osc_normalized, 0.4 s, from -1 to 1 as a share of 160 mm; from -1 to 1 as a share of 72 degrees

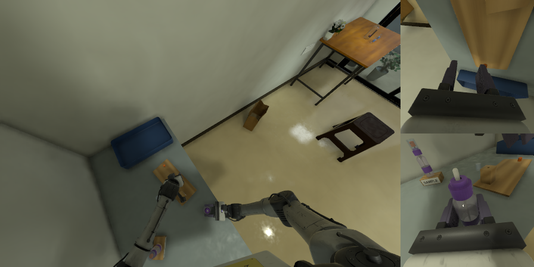R 174 -41 53, 26 96 -9, 97 -26 0, 38. L 384 92 113, 47 -13 -87, -8 98 -19, 40. Base. Camera 220 -14 987, 43 -10 -90, -23 -97 0

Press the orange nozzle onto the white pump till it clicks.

[0.000, 0.000, 0.000, 0.000, 0.000, 0.000, 0.98, 0.221, 0.141, -0.050, -0.328, 0.026, 0.504, 0.14, 0.000, 0.000, 0.000]
